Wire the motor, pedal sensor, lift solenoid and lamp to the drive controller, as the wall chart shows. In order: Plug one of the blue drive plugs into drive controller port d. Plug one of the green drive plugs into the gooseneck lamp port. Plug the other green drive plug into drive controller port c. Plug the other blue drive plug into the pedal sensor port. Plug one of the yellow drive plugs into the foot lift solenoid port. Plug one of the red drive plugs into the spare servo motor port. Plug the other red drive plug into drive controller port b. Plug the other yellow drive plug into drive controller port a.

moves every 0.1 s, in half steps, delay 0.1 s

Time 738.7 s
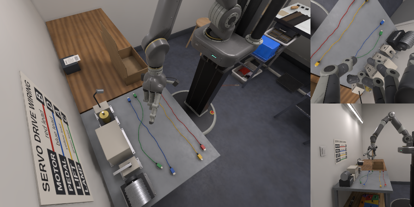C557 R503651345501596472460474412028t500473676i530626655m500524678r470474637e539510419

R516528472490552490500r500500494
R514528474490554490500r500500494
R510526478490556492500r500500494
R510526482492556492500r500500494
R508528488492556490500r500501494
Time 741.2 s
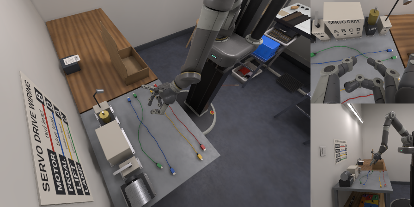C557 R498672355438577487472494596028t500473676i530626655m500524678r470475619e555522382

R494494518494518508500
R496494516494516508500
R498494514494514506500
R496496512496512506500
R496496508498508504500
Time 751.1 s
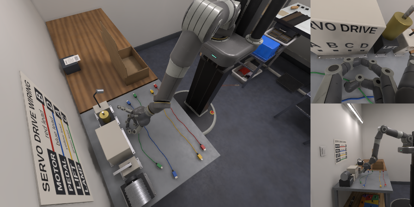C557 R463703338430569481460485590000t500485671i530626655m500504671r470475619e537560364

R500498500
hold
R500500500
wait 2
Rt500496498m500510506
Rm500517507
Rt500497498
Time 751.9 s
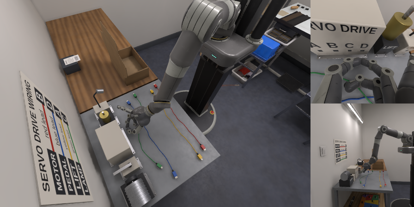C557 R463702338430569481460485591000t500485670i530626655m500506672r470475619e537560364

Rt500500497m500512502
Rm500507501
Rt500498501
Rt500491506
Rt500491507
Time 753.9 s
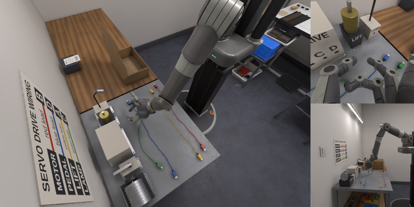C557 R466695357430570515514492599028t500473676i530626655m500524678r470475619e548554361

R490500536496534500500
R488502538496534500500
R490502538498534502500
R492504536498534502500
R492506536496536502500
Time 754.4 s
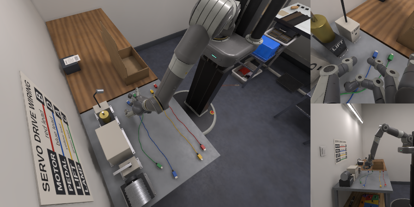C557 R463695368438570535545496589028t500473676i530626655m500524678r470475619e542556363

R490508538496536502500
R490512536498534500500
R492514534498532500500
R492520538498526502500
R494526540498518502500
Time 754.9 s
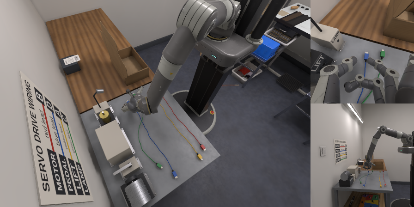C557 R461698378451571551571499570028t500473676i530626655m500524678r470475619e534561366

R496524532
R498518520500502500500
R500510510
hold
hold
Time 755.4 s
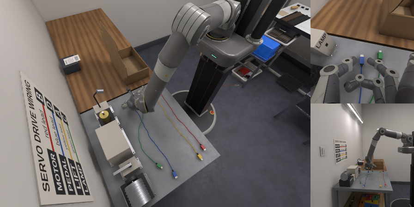C557 R460703384454571553575500566028t500473676i530626655m500524678r470475619e530565367

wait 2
R500512502
R500524504500498500500
R500530502
R500528500
R500518500
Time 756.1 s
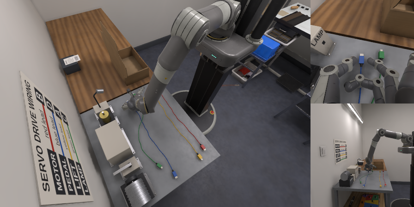C557 R460708385453571553575500566028t500473676i530626655m500524678r470475619e530569366

R500512500
hold
hold
hold
hold
hold
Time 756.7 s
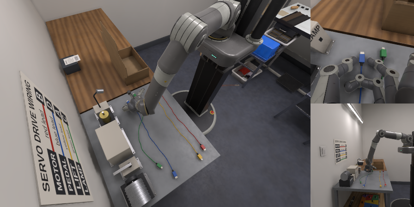C557 R460711384453571553575500566028t500473676i530626655m500524678r470475619e529572366

Rt500510500m500484495
hold
Rm500485495
Rt500508500m500486495
Rt500512499m500485494
Rt500516497
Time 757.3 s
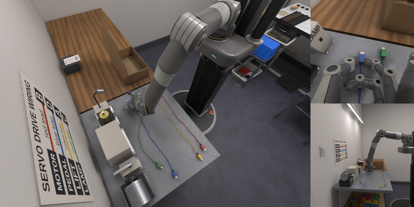C557 R460710384453571553575500566012t500479677i530626655m500514675r470475619e529572366

Rt500519494
Rt500521491
Rt500521489
hold
hold
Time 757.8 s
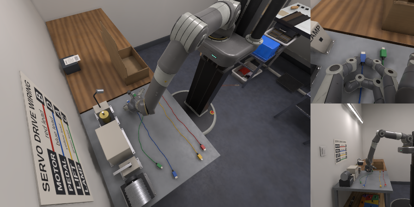C557 R460710384453571553575500566011t500484676i530626655m500518677r470475619e530572366

hold
hold
R504484498
R508468494500496500500
R510456486502482500500
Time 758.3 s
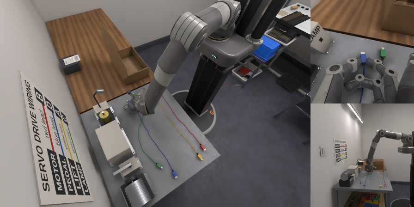C557 R460709384453571553575500566011t500487675i530626655m500521678r470475619e530570366

R514456480502472498500
R516460472504468498500
R514468470504466498500
R512476466504466498500
R514482462504466498500
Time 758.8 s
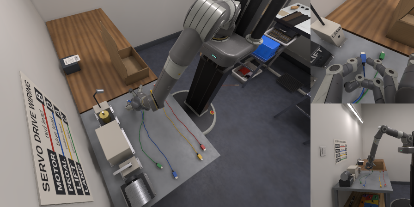C557 R464698378442571541556497583011t500487674i530626655m500521678r470475619e540559363

R514488460504466500500
R512492458504466500500
R510496458504466498500
R510498458504464498500
R510500460504464500500e518496494
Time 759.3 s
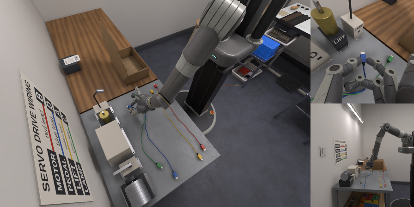C557 R467695366433570523526493596011t500487674i530626655m500521678r470475619e550555359

R512500458504466500500
R508502458504466500500
R506502456502466500500
R504504458502466500500
R498506458502464502500
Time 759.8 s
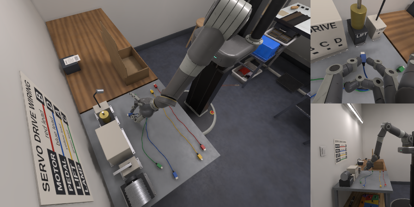C557 R469696354429570503493488599011t500487674i530626655m500521678r470475619e552554359

R492510458502464502500
R488514458502466500500
R478520460502474500500
R472526466502482500500
R472522474
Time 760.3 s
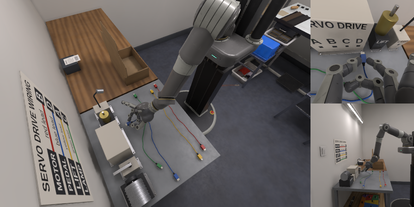C557 R467699342430569483463485592011t500487674i530626655m500521678r470475619e544557361

R480516484
R488506494
hold
hold
hold
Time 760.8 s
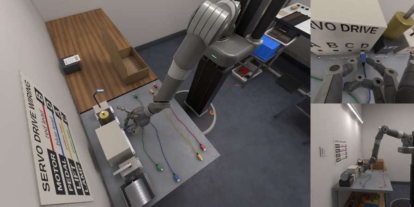C557 R462703338431570481460485590011t500487674i530626655m500521678r470475619e541561361

hold
R498500500502502502500
R494500498504504504500
R494500496506506506500
R496500494506506506500
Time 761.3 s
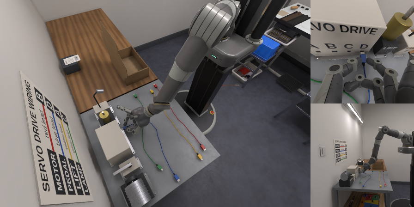C557 R462703338429569484462482591011t500487674i530626655m500521678r470475619e543562360

R496500494
R494500496
R492500496
R490498494
R488498492
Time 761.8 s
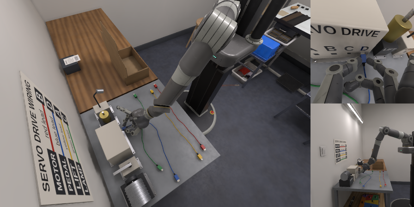C557 R460703337427568487464480591011t500488674i530626655m500522678r470475619e547565357

R486500492
hold
hold
R496500498
R498500500
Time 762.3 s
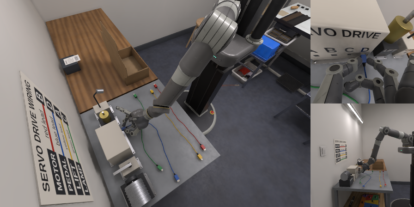C557 R460703336427568487464479591010t500488674i530626655m500522678r470475619e547566357

R498500500
R498500500500500500500
hold
hold
R498500498504500502500
R498500496508500506500
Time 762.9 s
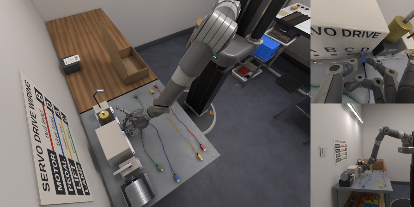C557 R460703336427567487464479591011t500488674i530626655m500522678r470475619e547565357

R494500496508500506500
R492500494508500504500
R490500494
R490500494
R490500496496500500500
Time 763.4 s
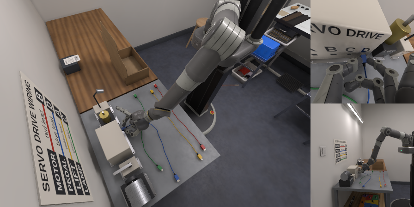C557 R460703336425566492465472590010t500489673i530626655m500523678r470475619e553569353

R490500496494500498500
R494500500
R500500502498498500500
hold
hold
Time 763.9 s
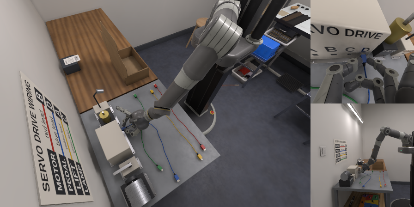C557 R460703336426566490465475590010t500489673i530626655m500523678r470475619e551567354

hold
Rt500485500m500504500
Rt500488497m500505500
Rt500490496m500507500
Rt500490500m500504500
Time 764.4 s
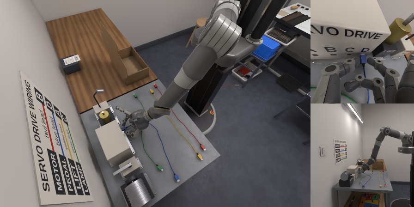C557 R460703336426566489465475590022t500480672i530626655m500526678r470475619e551567354

Rt500494503m500499500
Rt500497505m500497500
Rm500497500
hold
hold
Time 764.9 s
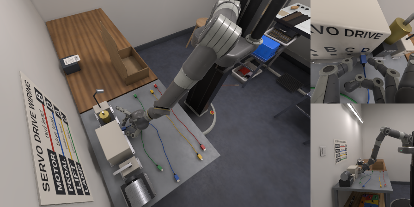C557 R460703336426566489465475590028t500473675i530626655m500525678r470475619e551567354

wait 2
R504504512496492496500
R510506520492482492500
R510508524488478490500
R510508520488480490500
R510506512492486494500
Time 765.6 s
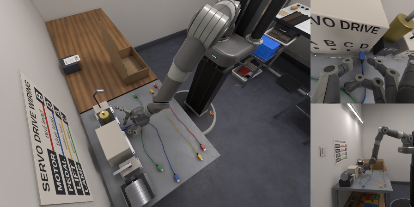C557 R461704339430569479455481587028t500474676i530626655m500525678r470475619e539563362

hold
hold
hold
Rt500510500m500490500
Rm500492501
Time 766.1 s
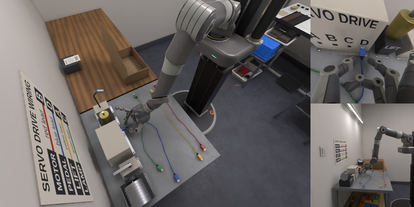C557 R463705340434570472449485585028t500474676i530626655m500525678r470475619e533561367

Rt500508500m500491501
Rm500492500
hold
hold
hold
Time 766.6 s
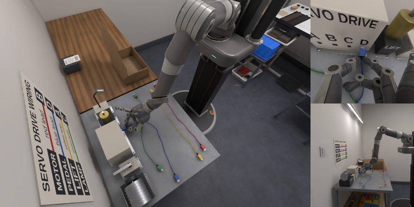C557 R463705340434570472449485585006t500483676i530626655m500512679r470475619e533561367

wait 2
R496498498
R490498494
R488498492
R486496492m500499500
R482494488500500500500t500500501
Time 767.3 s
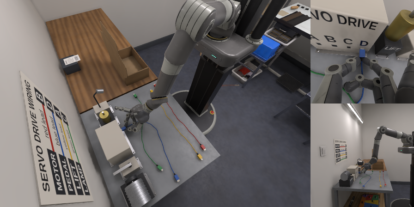C557 R462705340434570473449485585004t500483676i530626655m500511678r470475619e533561367

R480494486
R478496484
R480498488m500498500e502506496
R480498488
R480500488
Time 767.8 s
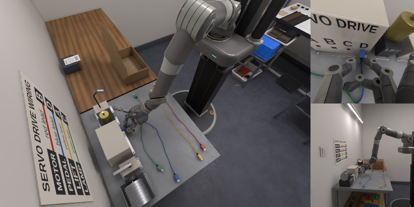C557 R460705339435571473449485585004t500483676i530626655m500510678r470475619e533561367

R482500488
R484498490
R496498498
R508498504
R510500506t500501499m500501500
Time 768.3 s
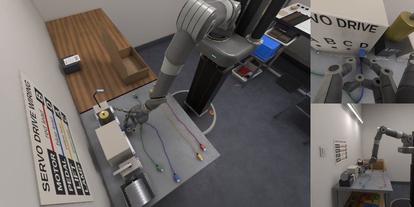C557 R461704340434570473449485585005t500482677i530626655m500510678r470475619e533561366

Rt500502498
Rt500501499m500501500
hold
hold
Rt500490501i500493506m500509500
Rt500490500i500484513m500509499
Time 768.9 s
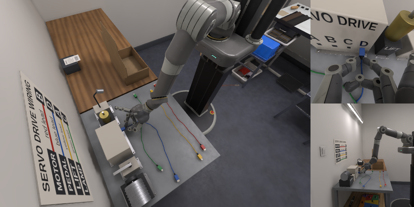C557 R462704340434570473449485585004t500483676i530626655m500511678r470475619e533561366

Ri500484513m500509500
Ri500483512m500508501
Rt500498500i500483511m500506501
Ri500488507
Ri500493504
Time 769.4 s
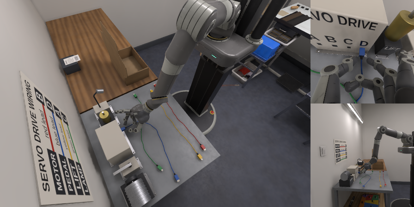C557 R462704340434570473449485585026t500474676i530604673m500523678r470475619e533561366

hold
Ri500497501
Ri500498500
Ri500498500
Ri500496501
R502498500i500493502
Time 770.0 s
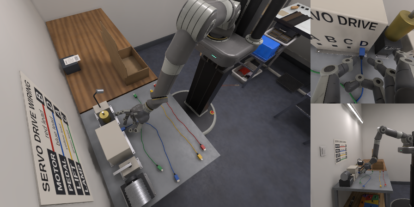C557 R462704340434570473449485585028t500474676i530594677m500525679r470475619e533561366

R508486506i500493502
R516474514500504500500i500493502
R522468526498516500500i500493502
R524468536498528498500i500493501
R520474538498534498500i500494501
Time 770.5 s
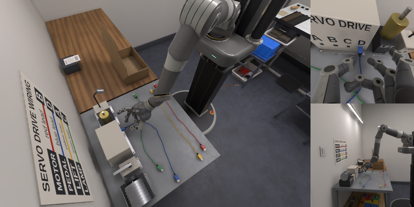C557 R465700343433570476454486587028t500474676i530584680m500525679r470475619e536556367

R514482540498534500500i500494501
R510490544496536500500i500494500
R506494544496536500500i500494500
R502496544498536500500i500495500
R502498544498536500500i500494500
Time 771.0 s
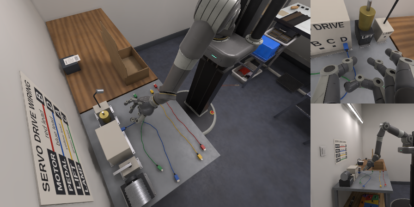C557 R469695355429570495484490598028t500473676i530574681m500525679r470475619e546552363

R502498544498536500500i500494500e532508480
R502500546498536500500i500494500
R502500544498534500500i500494499
R500500544498534500500i500495499
R500500546498536502500i500495499
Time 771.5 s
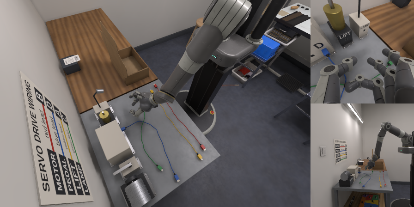C557 R469695368431571517517493598028t500473676i530565681m500525679r470475619e552553359

R500502546498536502500i500494499
R500502544496536502500i500494499
R498502544496534500500i500495499
R500504546498534500500i500497499
R500506546498536502500
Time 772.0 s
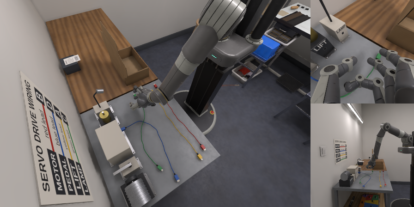C557 R469695381439571536548497588028t500473676i530556679m500525679r470475619e548554361

R500510544498536502500
R502516544498532502500
R502522548498524502500
R504528550500516500500
R504526538
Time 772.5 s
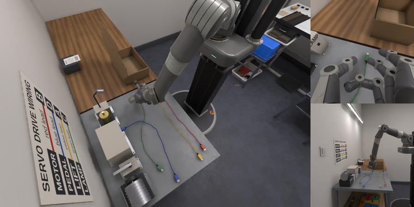C557 R470699394451571551572500569028t500473676i530554678m500525679r470475619e539558364

R502520522
R502510508
hold
hold
hold
hold
